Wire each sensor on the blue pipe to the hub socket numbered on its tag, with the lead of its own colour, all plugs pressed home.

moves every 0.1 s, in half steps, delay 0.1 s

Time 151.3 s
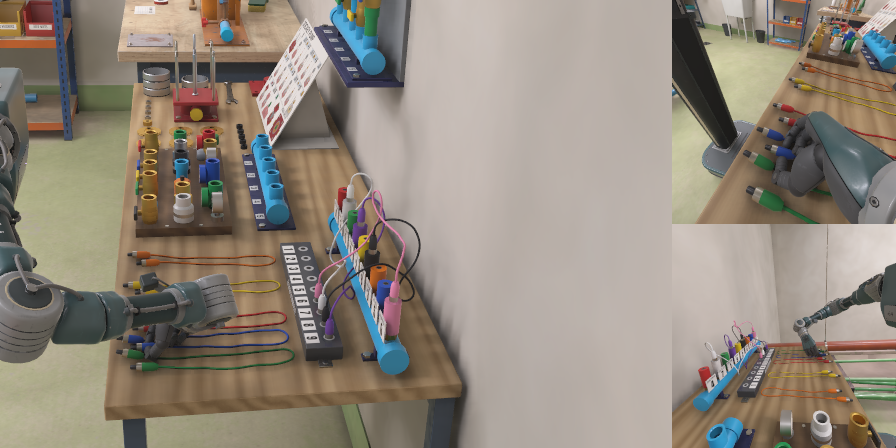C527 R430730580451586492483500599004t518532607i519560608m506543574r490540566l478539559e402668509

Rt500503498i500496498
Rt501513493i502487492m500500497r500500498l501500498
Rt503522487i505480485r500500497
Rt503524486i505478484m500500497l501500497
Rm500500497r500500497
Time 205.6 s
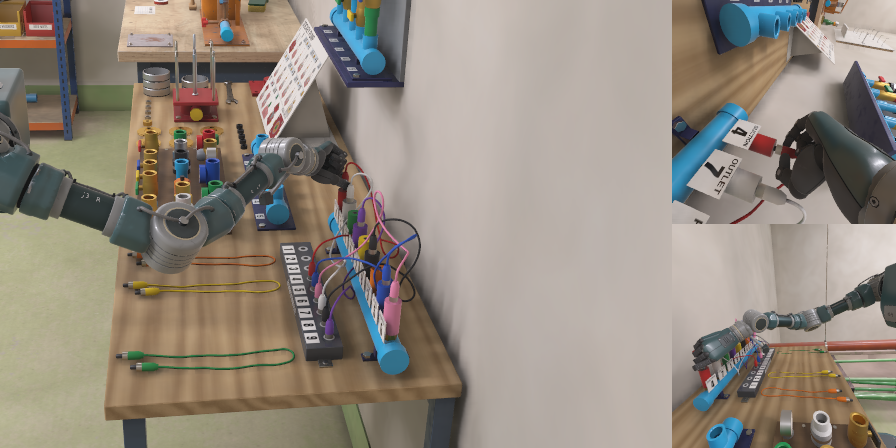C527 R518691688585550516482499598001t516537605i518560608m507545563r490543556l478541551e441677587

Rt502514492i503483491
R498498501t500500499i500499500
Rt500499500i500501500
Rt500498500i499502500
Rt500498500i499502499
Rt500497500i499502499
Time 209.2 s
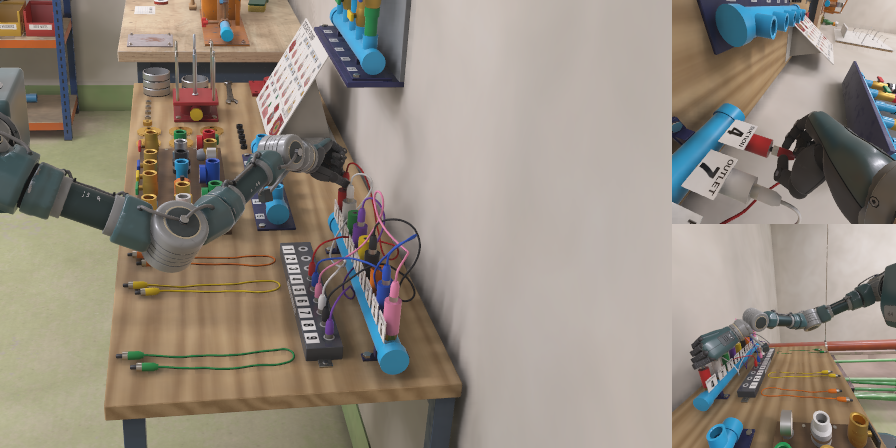C527 R518690688585550516482499598001t517534607i518558609m507543569r490540561l479540555e441676587

Rt502513492i503485490m500500497l500500498
Rm500500497r500501497l500501498
R499502503
R497504503m500501498l500501498
R496508501t502515492i503484490r499501499
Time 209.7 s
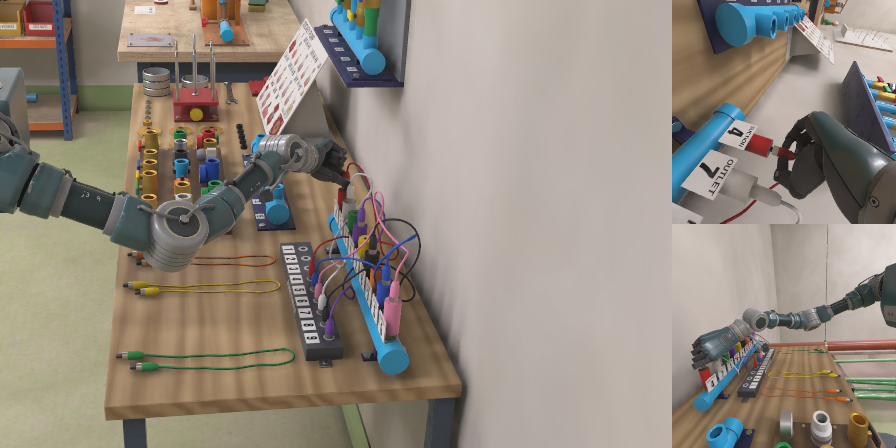C527 R518690688585550516482499598001t517534606i518558609m507543565r490541557l479541552e441676588

R496512501t503518489i504482487l500501499
R497522499t504520487i505479485m500501499r500501499
R497530497t505523485i505477482r500501499
R498538494t505525483i506475480
R498538494t506527481i507473477
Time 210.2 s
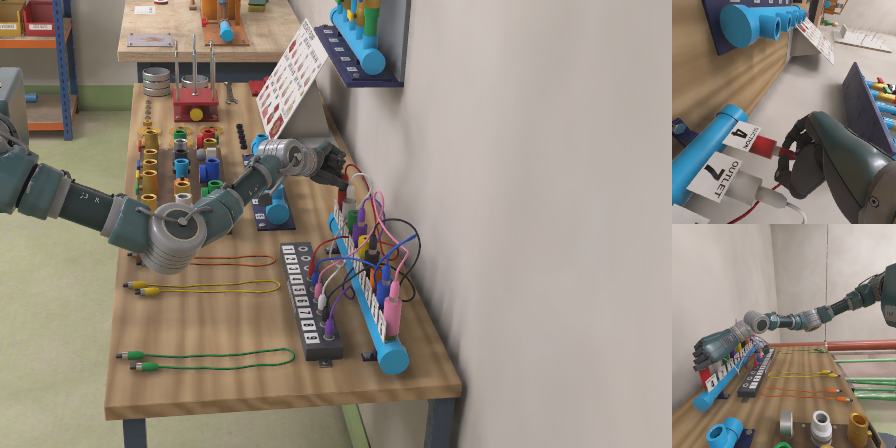C527 R518692688586549517482498598002t516534606i518558609m507545563r490542556l478542551e441677587

R496538495t506527480
R494536494
R494534494t507526481
R493534492
R497532491
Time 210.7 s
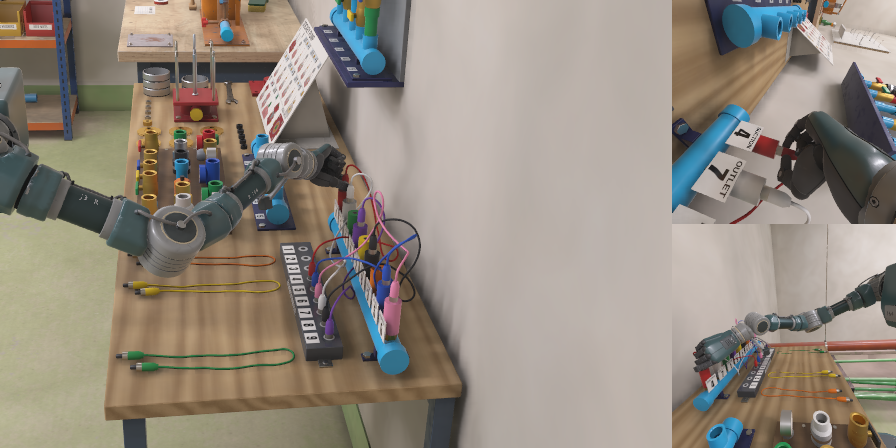C527 R518693688586548517481497598001t513536605i518560609m507545563r490543556l478542551e440678587

R499530492
R501530496
R503530497
R503530501
R501530502
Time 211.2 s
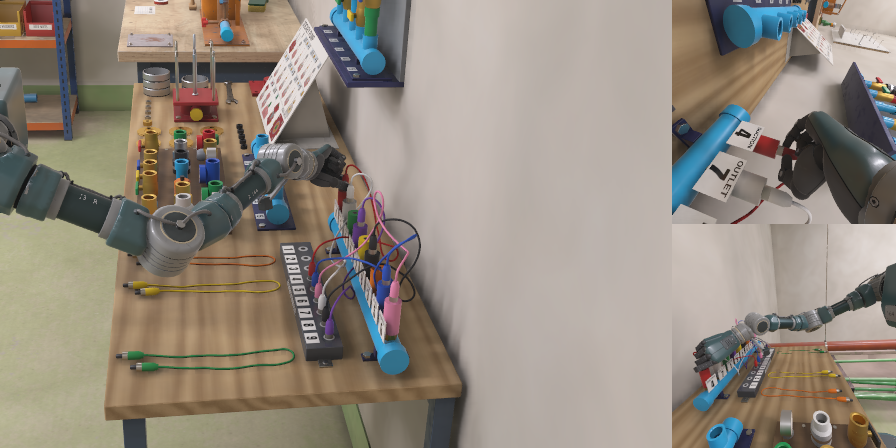C527 R518693688586548518481497598001t512537605i518560609m507545563r490543556l478542551e440678587

R497530503
R494530502
R491530499
R490528495
R494510500
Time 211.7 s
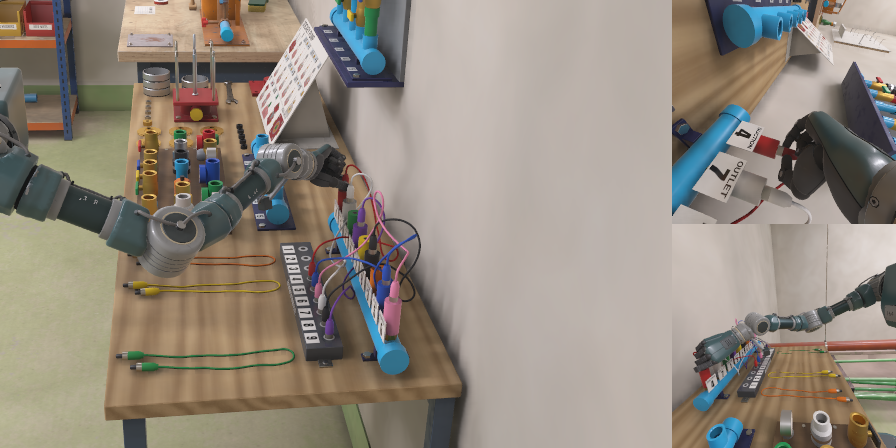C527 R518693688586548517482497598001t512537605i518560609m507545563r490543556l478542551e440679587

R498492505
R500488506
hold
R497490503
hold
Rt505521486i505476482
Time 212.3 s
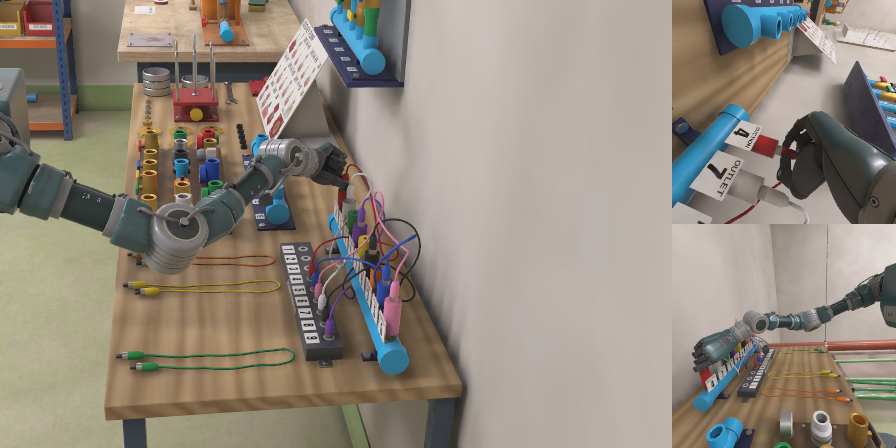C527 R518692688585550516482499598001t514536605i518559609m507545563r490543556l478542551e441677587

Rt502509496i502489495
R497490503t499500500i500501500
Rt499499500
Rt499499499i499503500
Rt499498499i499503500
Rt500495500i499506499m500500501r500500501l500500501
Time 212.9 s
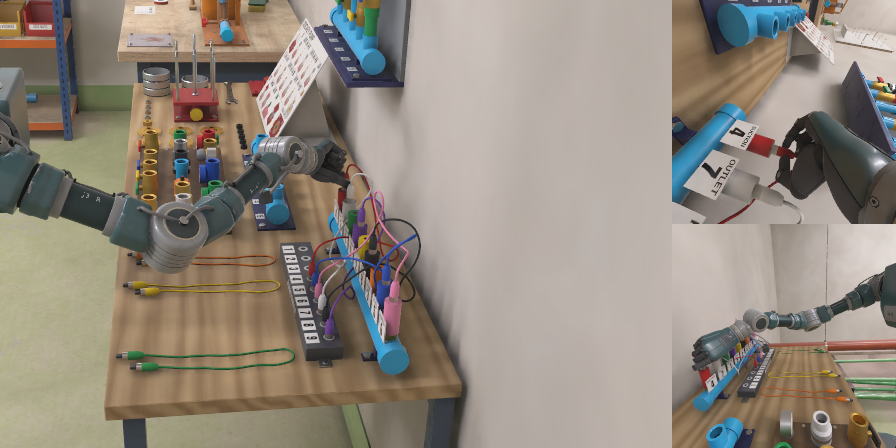C527 R518691688585549516482499598004t514534606i518561609m507545563r490543556l478542551e441677587

Rt501492501i499506499m500499505r500500503l500498504
Rt503494501i500503499m500499506r500499503l500499503
Rt503498500m500500506r500498506l501498505
R496502499t502501500m499500506r500499504l501500503
Rm499499505r500500504l500500503
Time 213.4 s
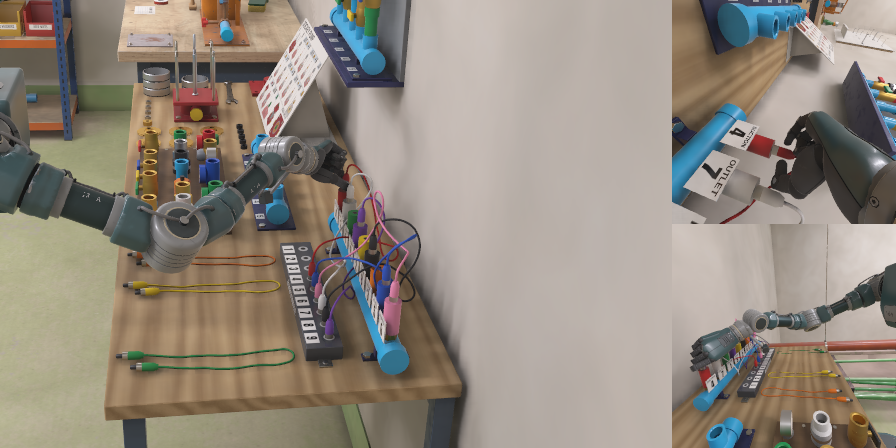C527 R518691688585550516482499598013t517527606i518566608m507544570r490541561l478540556e441677587

R498502501r500500502l500500502
Rm500500502r500500502
Rr500500502
R487494500r500500502l501500501
R465482496r500499501e500502483
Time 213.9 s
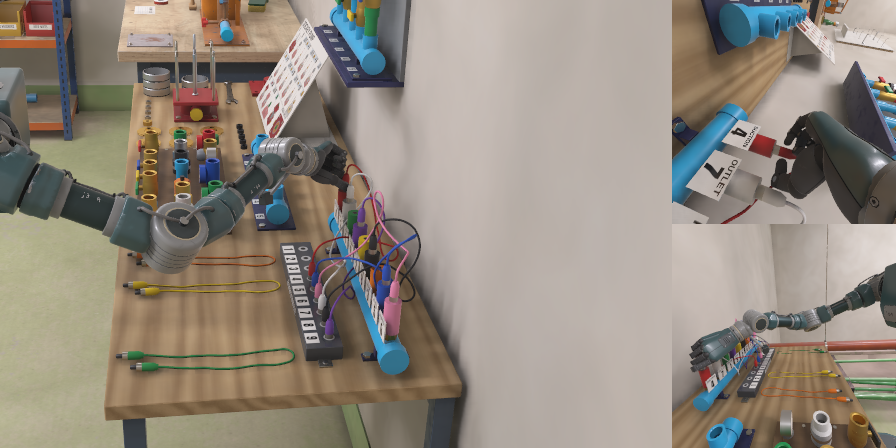C527 R518691688585550516482499598012t517528606i518566608m506544574r490541565l478539558e441677587

R442470491498500507500r500499501e501498474
R423462487496500518500e506490475
R419466486495500527500
R424482484493500534500
R432498482492500537500
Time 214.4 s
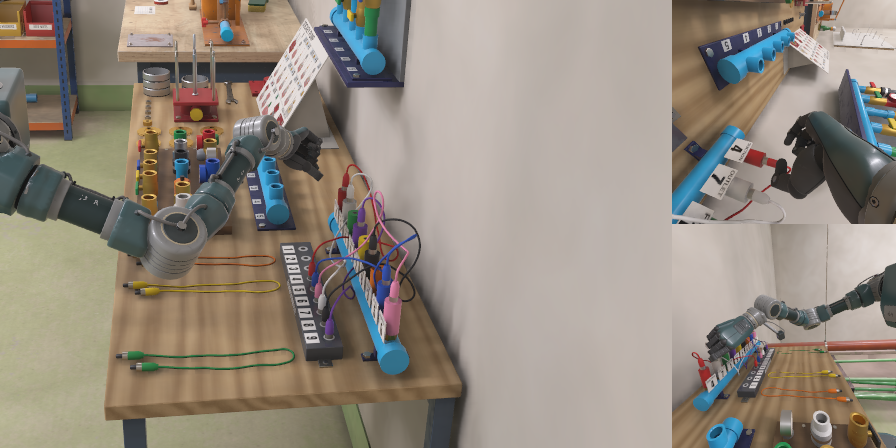C527 R501684685577562515482499598012t517528606i518566608m506544574r490540566l479540559e442676581

R438508481492500539500
R440514481492498539500
R442518480492498539500
R444520479492500539500
R445522481492500539500
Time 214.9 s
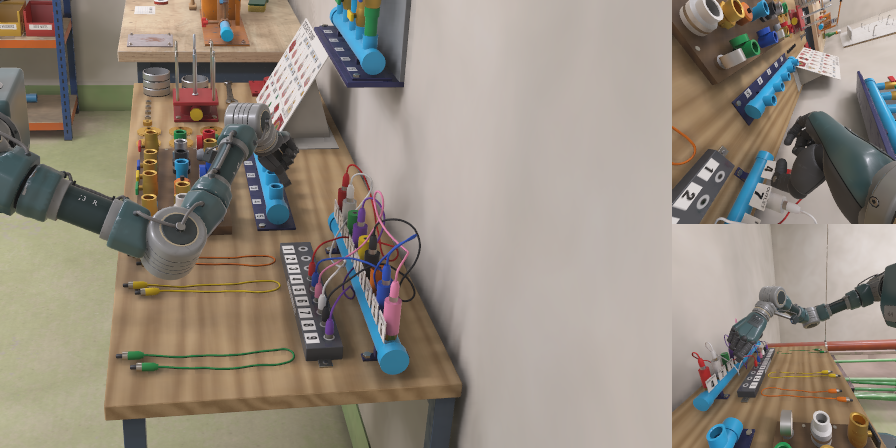C527 R484688678552585510481500598012t517528606i518566608m506544574r490540566l479540559e442675578

R445522481492500537500
R445522481492500537500
R444524479492500537500
R442526480492498539500
R440528479492498539500
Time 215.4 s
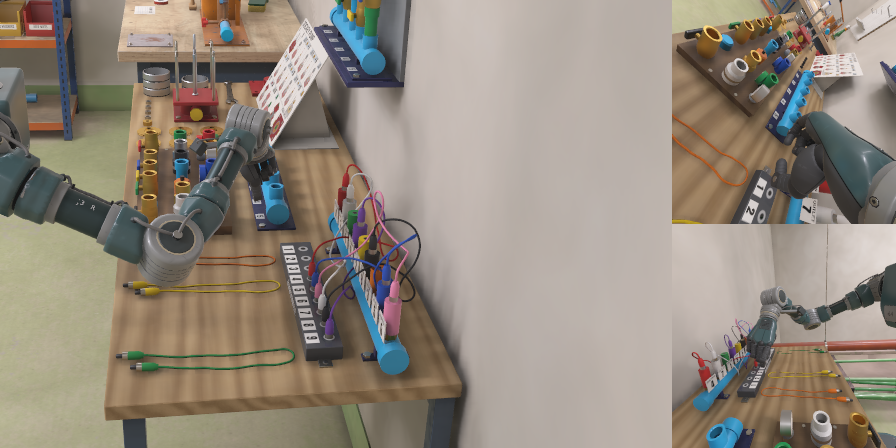C527 R469695672520598503480501598012t517528606i518566608m506544574r490540566l479540559e441677577

R435532478492500537500
R429538478494500536500
R422546477494500536500
R417552474492500537500
R415554475492498537500
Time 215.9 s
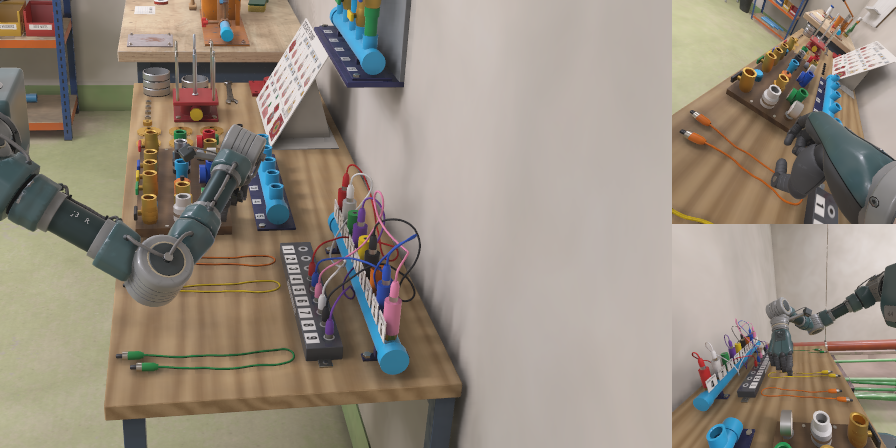C527 R449706665486599497480500598012t517528606i518566608m506544574r490540566l479540559e437685573

R417554474492498537500
R417554476492500537500
R424550478492500532500
R436540482494500525500
R458526489497500516500
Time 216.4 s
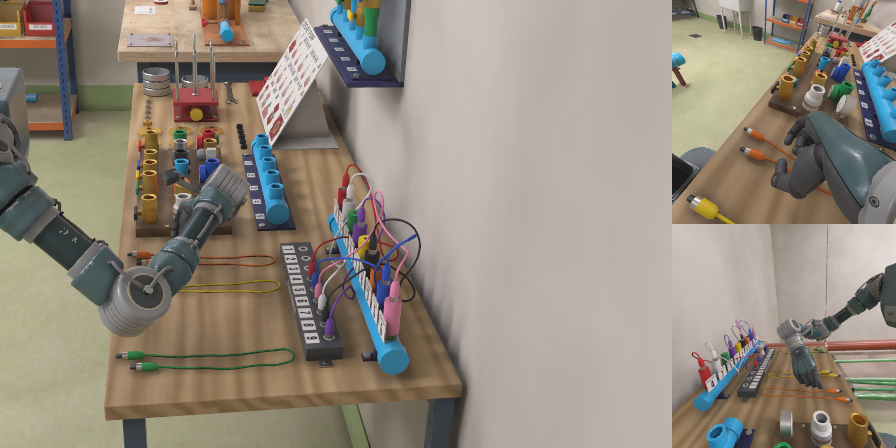C527 R427719658456589490479501598012t517528606i518566608m506544574r490540566l479540559e428697567

R480512497499500509500
hold
hold
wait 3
R499498503
hold
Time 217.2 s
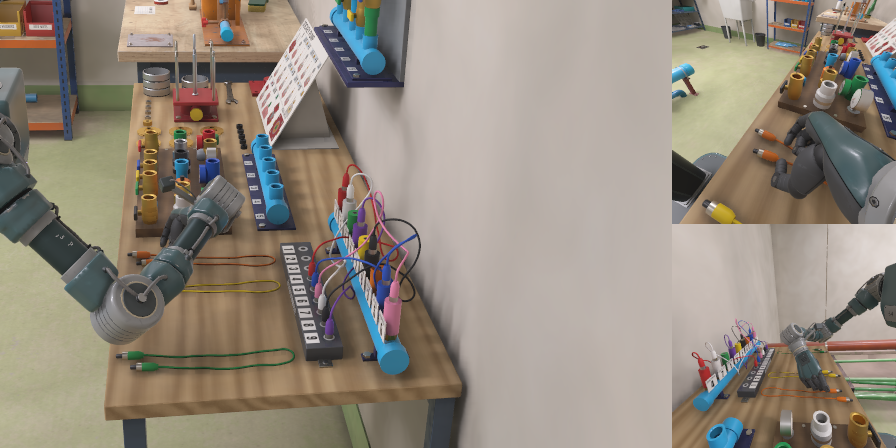C527 R423721657451586489479500598012t517528606i518566608m506544574r490540566l479540559e425700566

hold
hold
R491512499e498498494
R482524498501498497500
R477532495
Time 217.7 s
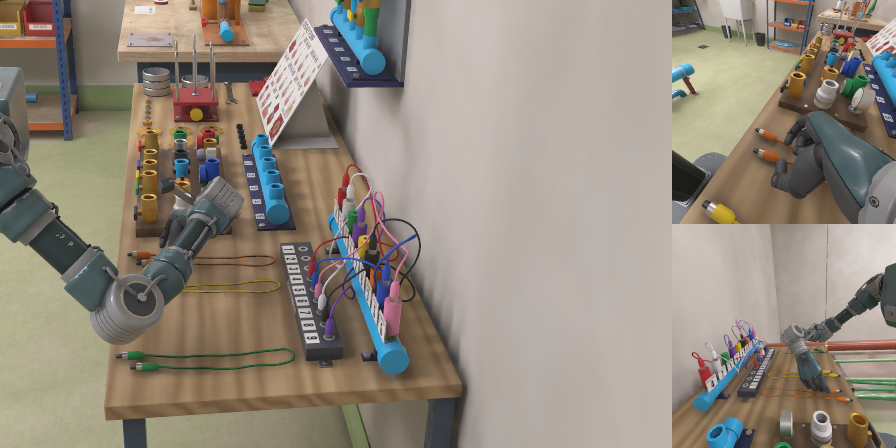C527 R422723657451587489479500598012t517528606i518566608m506544574r490540566l479540559e425700565

R477532495
R480524497
R480516497
R485508499
Ri500500499
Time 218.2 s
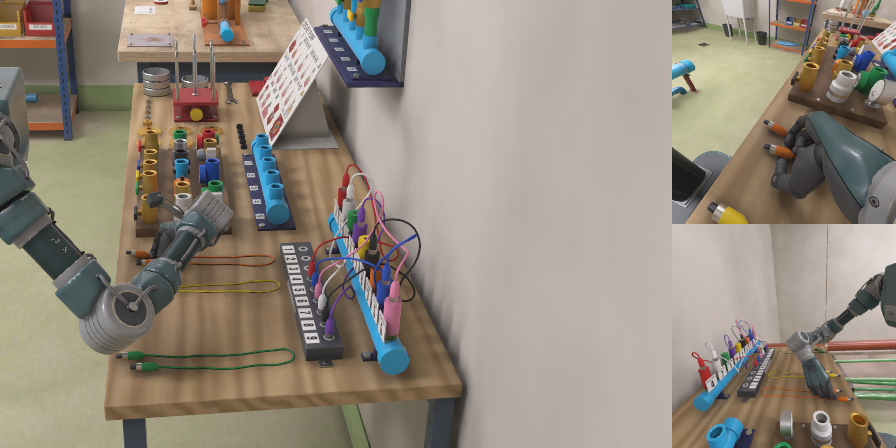C527 R417729655452587489478500598012t517528606i518566608m506544574r490540566l479540559e421702562

hold
hold
Rt500505500i500495500
hold
hold
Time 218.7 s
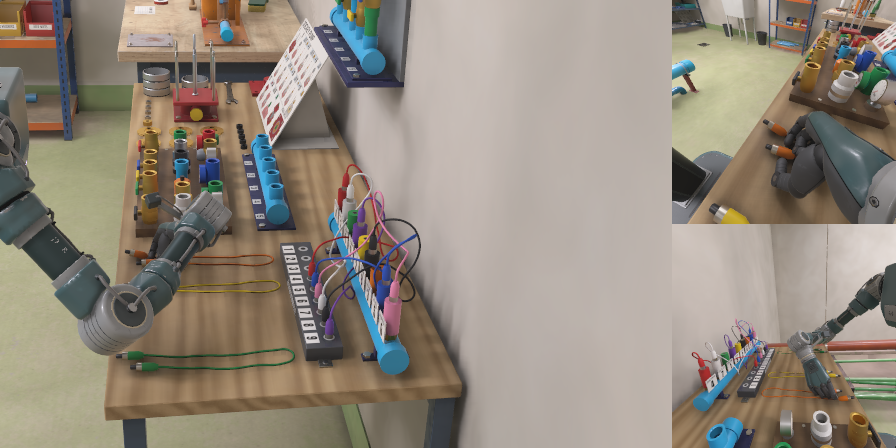C527 R417729655452587489478500598009t517530606i518564608m506544574r490540566l479540559e421703562

Ri500495500
Rt500501500
Rt500501500i500495500
Rt501502498i501496498
Rt502512494i503487493m500500497r500500498l500500498
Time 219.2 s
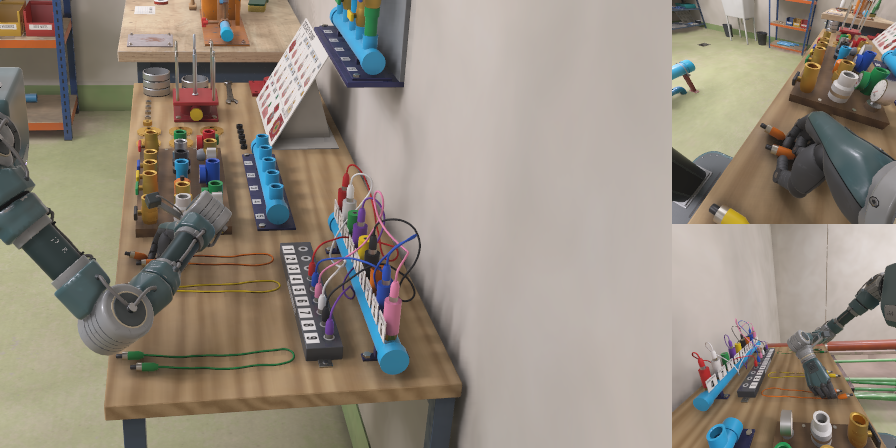C527 R417729655452587489478500598003t517533606i518559608m506544574r490540566l479540559e421703562

Rt503521488i505480487r500500497
Rt503523486i504479485m500500497r500500497l501500497
Rt503522487i503480486m500500497r500500497
Rt502518490i503483489m500500497r500500497l501501498
Rt501513493i503487492m500500497r500500497l500500498
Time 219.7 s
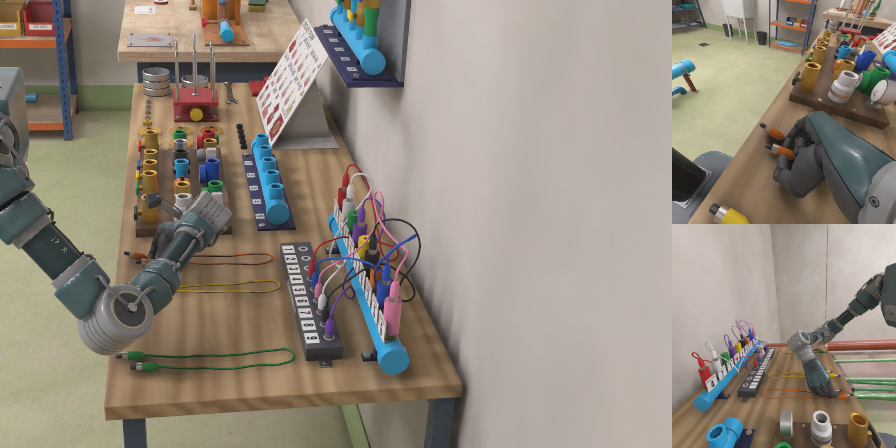C527 R417729655452587489478500598001t518534606i518558608m506544570r490540562l479540556e421703562

Rt501511495i502488494m500500497r500500497l500500498
Rm500500497r500500497l500500498
Rt501511494m500500497l500501498
Rt501513493i503487492m500500497r500501498l500501498
Rt501515492i503485491
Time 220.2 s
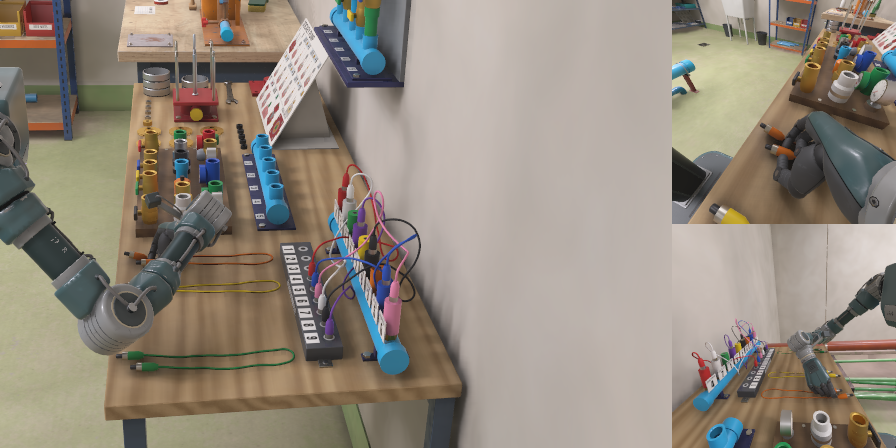C527 R417729655452587489478500598001t518534606i518558608m506544565r490540558l479541553e421703562

R500490500t503521487i505480486m500501498l500501499
R504468501501500496500t504525483i506476482r499501499l500501499
R514450504502502487500t503524484i505477483
R529444503501504474500t502520488i504480487m500501499r500501498l500501499
R539448503503504465500t502516491i504484490m500501498r500501498l500501499
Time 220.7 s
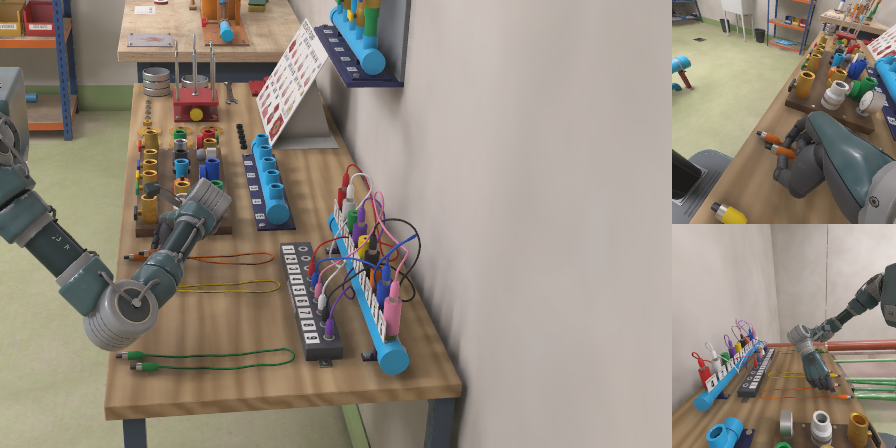C527 R419724656456589490478500598001t518535606i518558609m506545563r490541557l478542551e423701562

R544454504504504463500t502514492i503485491m500500499l500500499
R544458504504504463500r500502500
R546460503504504463500
R548462504503504461500
R554466504503504461500
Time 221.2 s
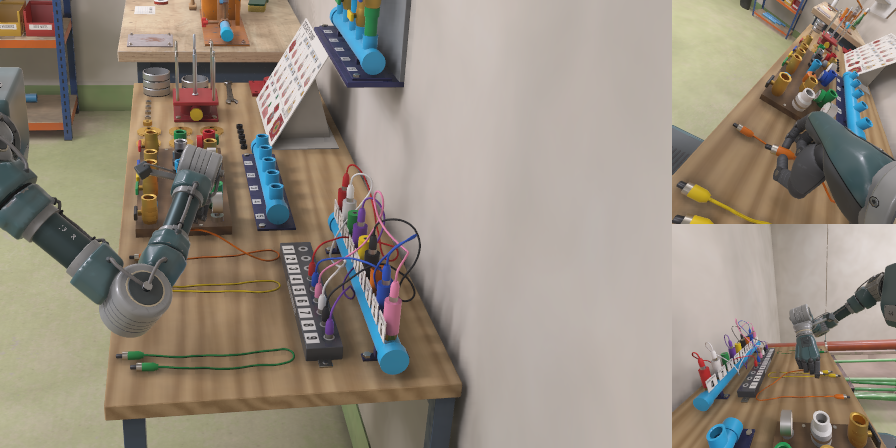C527 R433711656490599495483503599002t518534607i518557609m506545562r490543556l478542550e430692561

R561472504504506463500
R571478503504506463500
R578482504504504463500
R583484507503504461500
R585486506503504461500t501516491i503484490m500500501l501500501
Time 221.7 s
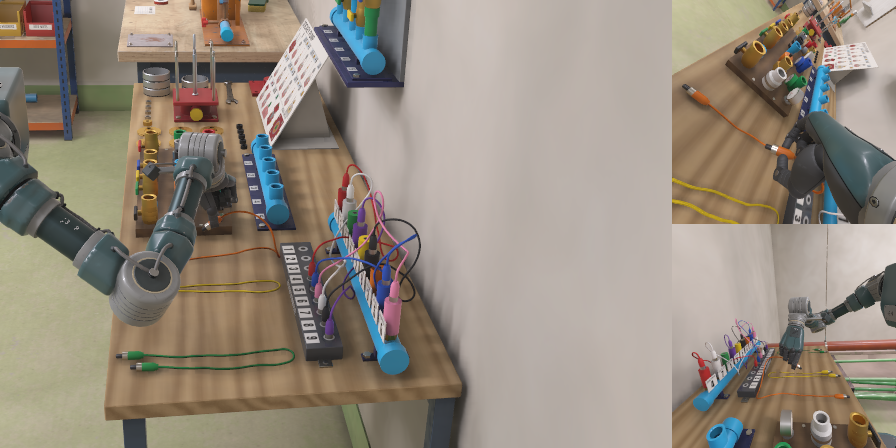C527 R453704657524597498489504599002t518534607i518557609m506545562r490544556l478542550e434686560

R585486506503504461500t502518490i504483489
R586486504504506463500t502520487i504481486
R585486506504506463500t503523485i505478483
R587486505503504461500t504525482i506476481
R587488505503504461500t504527480i507474478
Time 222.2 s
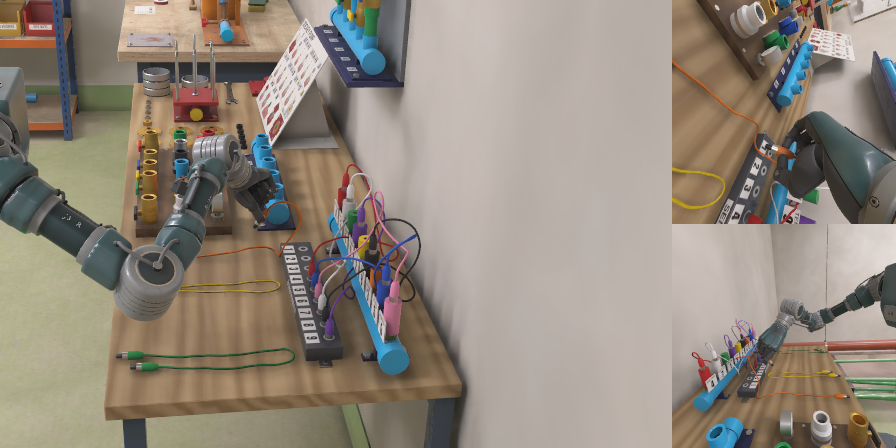C527 R478700659556583500496504600002t518535607i518558609m506545562r490544556l478542551e435683560

R582492503503506461500t504529479i507473477
R574498499502510463500
R561510491501516466500
R540524480501524472500
R518538468500530477500
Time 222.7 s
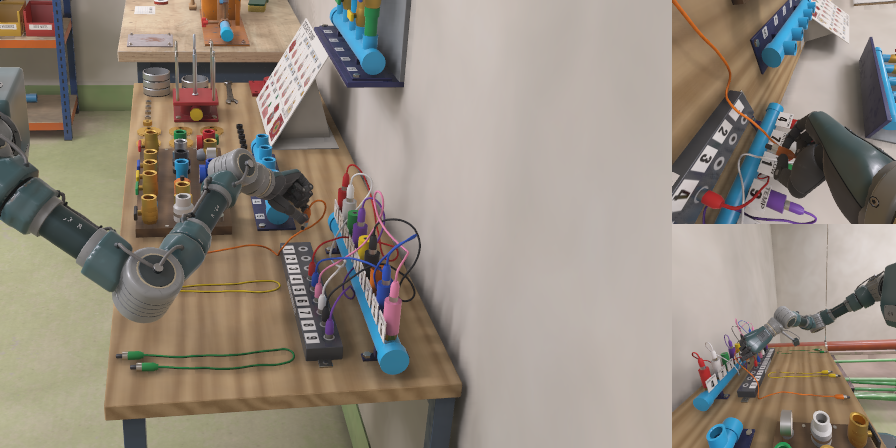C527 R499699658579561494507502600001t518535607i518558609m506545562r490544556l478542551e434685562

R506544462500532481500
R500548464499528485500
R498546471499518492500t503525481i506475479
R499538479501510496500t504526481
R499518490t503522485i505478483m500500499r499500499l500500499
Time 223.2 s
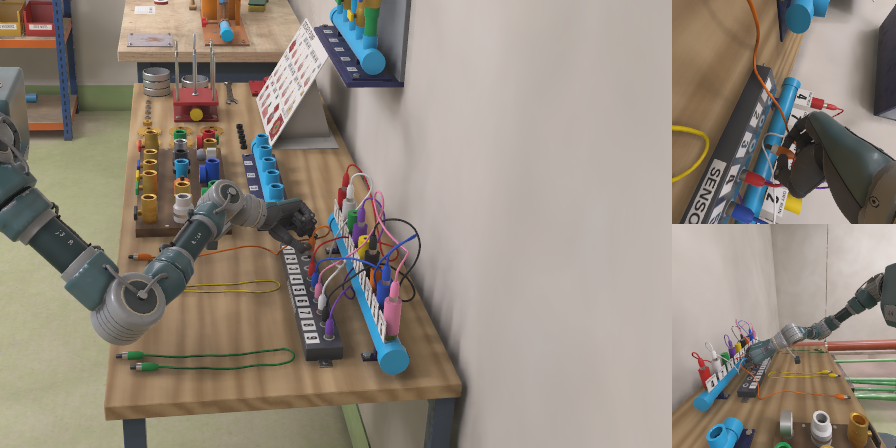C527 R502711648583551476529499596001t518535607i518558609m506545562r490544556l478542551e426697562

R497504499499502498500t502518488i504481486m500501498r499501498
Rt501514491i503485490
Rm501500500
Rt501514492m500499501r500499500l500500501
hold
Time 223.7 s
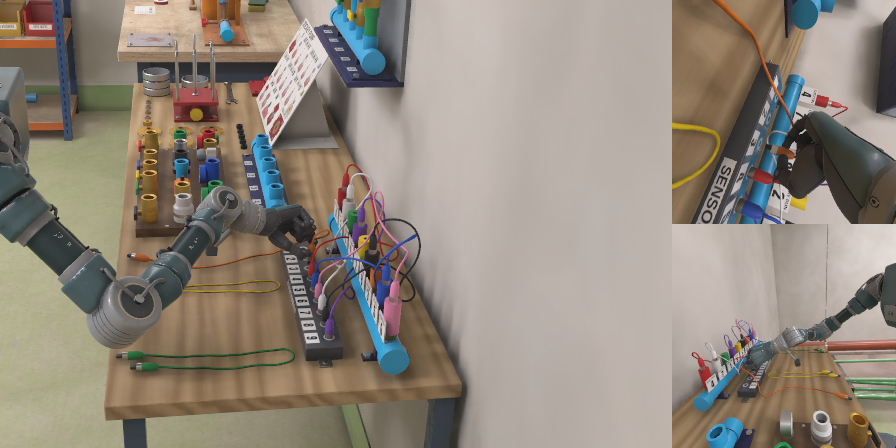C527 R502712647583550474530499595002t518535606i519558609m507546561r490544555l478542550e425699561

R494504502
R490512501
R490514501
R494510502
R501504502
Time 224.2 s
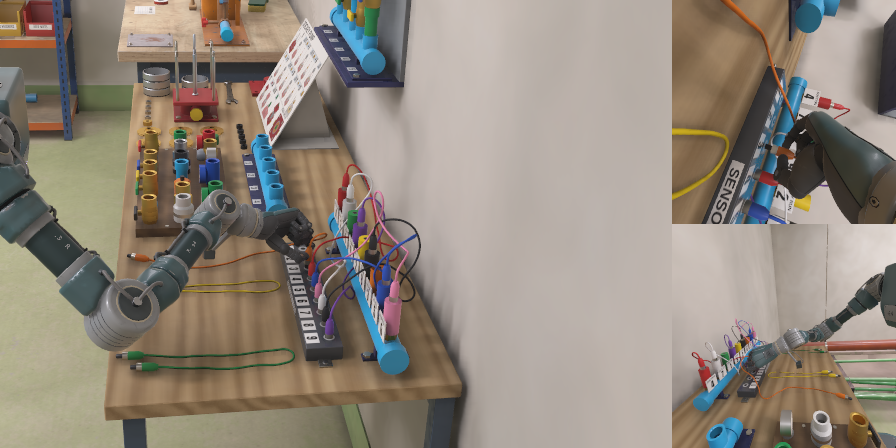C527 R500714647583550474530499595002t518534607i519558609m506545562r490543555l478542550e423700561

R504502501
R507502502t502517490i503483489m500500501r500500501
R507502502t503520488i504481486
R503504501t502518490i503482489
R496506499t502516491i503484490
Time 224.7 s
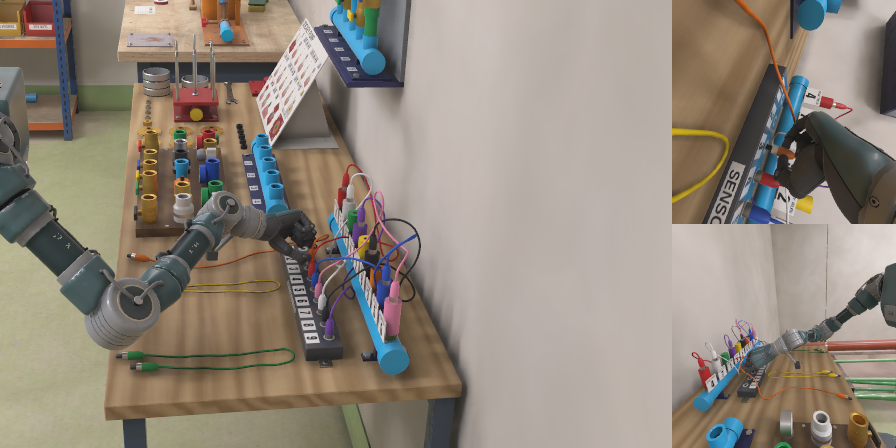C527 R502715648583550474530499595002t517535606i519558609m506545562r490543556l478542551e424700562

Rt503519489i504481488
R494504500t504522486i505479484
Rt504524484i506477482
Rt504527481i506475479
Rt505529479i507473477
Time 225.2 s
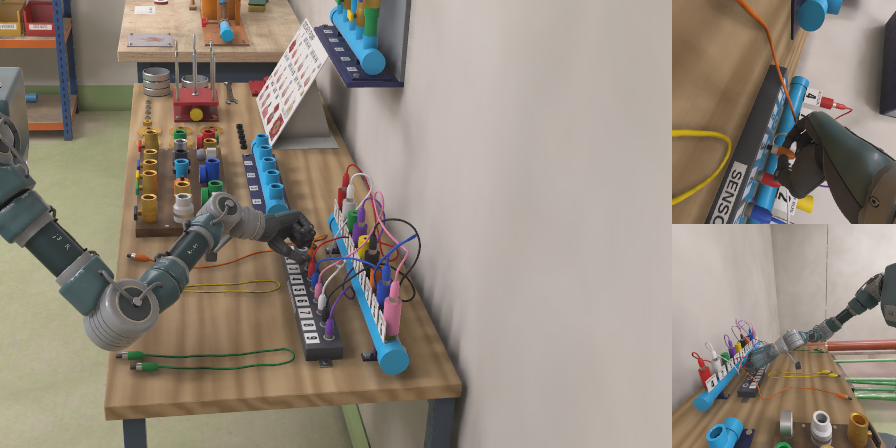C527 R501715647583550474530499595001t517535606i518558609m506545563r490543556l478542551e423700561

hold
hold
Rt505528478
hold
R494504502
R491508503
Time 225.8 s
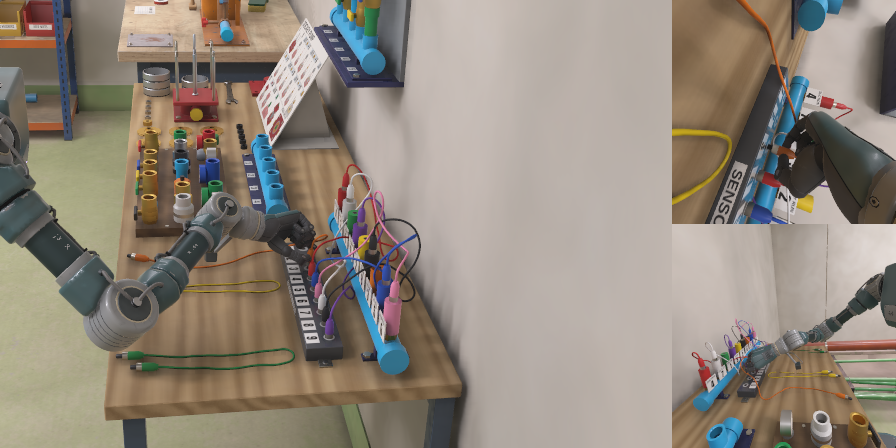C527 R501716647583550474530499595001t517536606i518558609m506545563r490543556l478542551e423700561

R491512503
R492516503
R494522500
R493528498
R492536496
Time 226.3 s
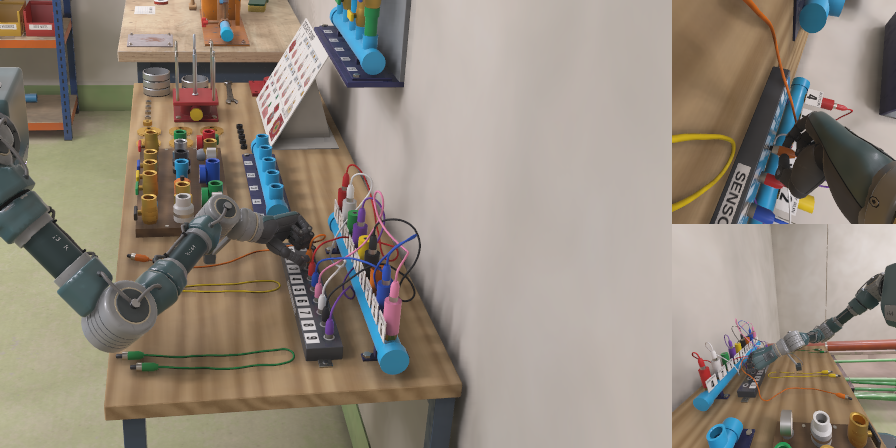C527 R501717647583549475530498595001t516536606i518559609m506545563r490543556l478542551e422701561

R492540496t507527479i508470476
R492536494
R490528495
R492528494
R494526496
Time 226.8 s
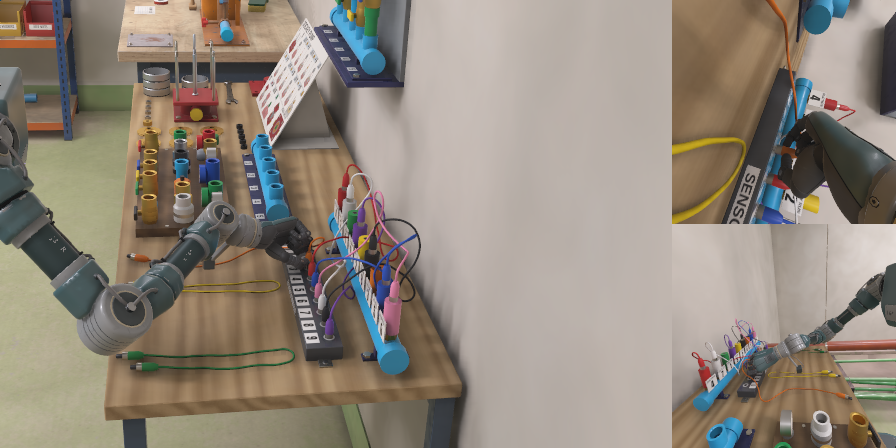C527 R500719647583549475530497595000t513538605i518561609m506545563r490543556l478542551e421702561

R497512499
R499498504
R499494504
hold
hold
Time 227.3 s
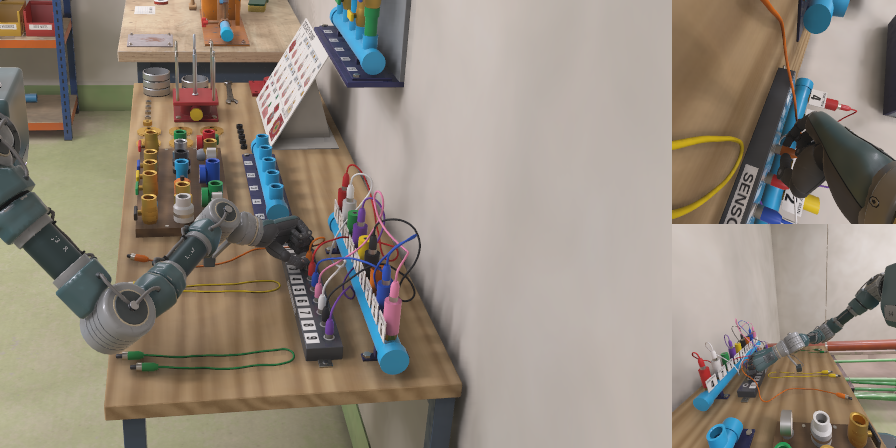C527 R501719647582550474530499595000t514538605i518560609m506545563r490543556l478542551e422701561

R499496503t507524482i507471478
R499494503t506520486i506475482m500500501r500500501l501499501
Rt504508496i503488492m500499505r500498504l501497503
Rt503495501i500503498m500499509r500497508l501498507
Rt502491502i499507498m500501508r500499505l501498507
Rt501490502i498508499m500500506r500500503
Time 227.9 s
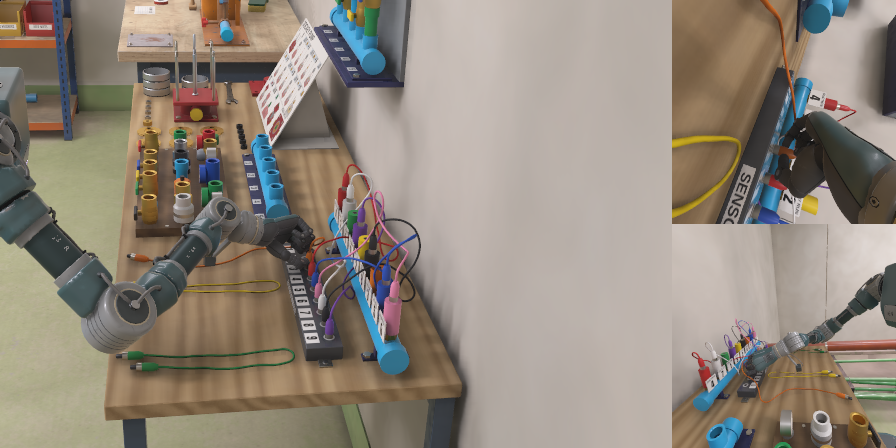C527 R501718647583550474530499595003t517534606i519561608m506544569r490540562l478539556e422701561

Rt500493500m500499504r500500502
Rt500498499i500501500m500499502l500500501
Rt500501499i500499500r500500502
R491496503r500500502
R475488509
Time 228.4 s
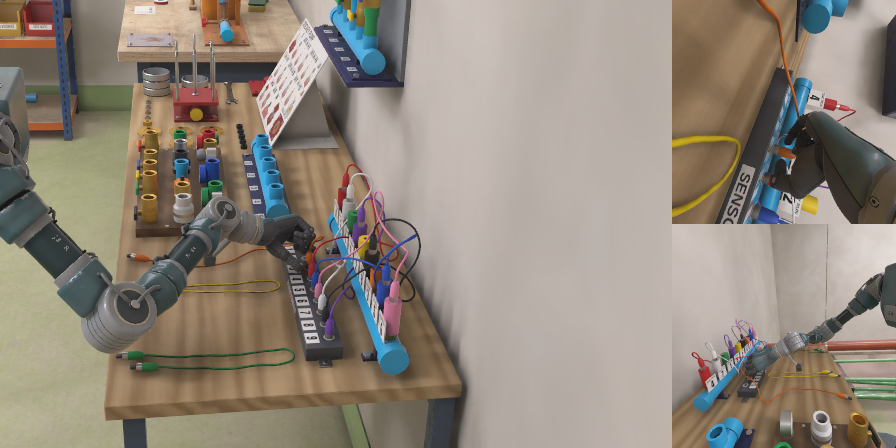C527 R501718647583550474530499595013t518527607i518566607m506544574r490541565l478539559e422701561

R460478514e502500499
R447464517
R440454517
R438450518
R444452516
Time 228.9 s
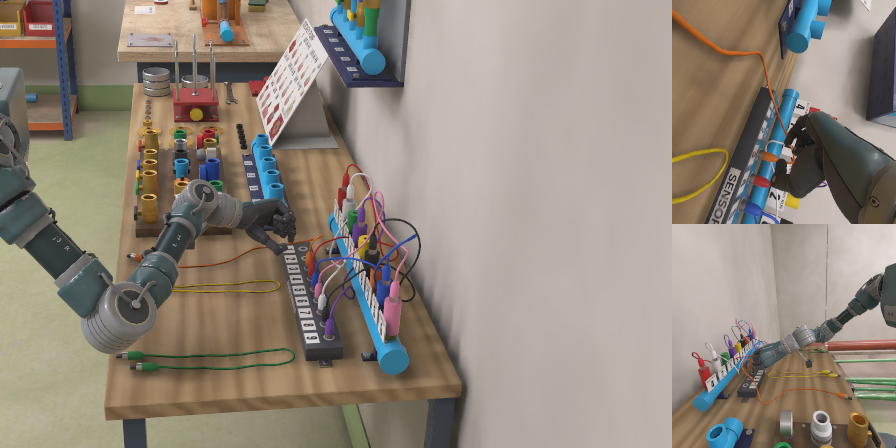C527 R488709651583550475530499595012t518528607i518566608m506544574r490540566l478539559e422702562

R455458512
R469470509
R484486503
R494496502
hold
